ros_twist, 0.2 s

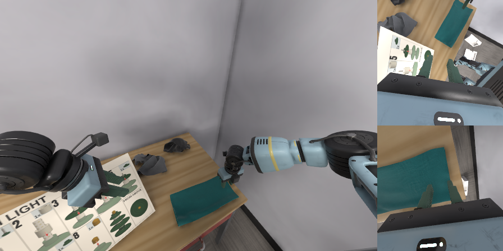R 454 -240 842, 0 0 -100, 26 -97 0, 36. L 324 161 1114, 27 -40 -88, -82 -57 1, 36. Base. Head -6 34. Camera 113 -9 1452, 82 -8 -57, -10 -100 0

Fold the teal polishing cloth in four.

right_twist: {linear: {x: 0.000, y: 0.000, z: 0.000}, angular: {x: 0.00, y: 0.00, z: 0.00}}
right_gripper: {position: 0.036}
left_twist: {linear: {x: 0.000, y: 0.000, z: 0.000}, angular: {x: 0.00, y: 0.00, z: 0.00}}
left_gripper: {position: 0.036}
cmd_vel: {linear: {x: 0.000, y: 0.000}, angular: {z: 0.00}}
head: {pan: 0.00, tilt: 0.00}
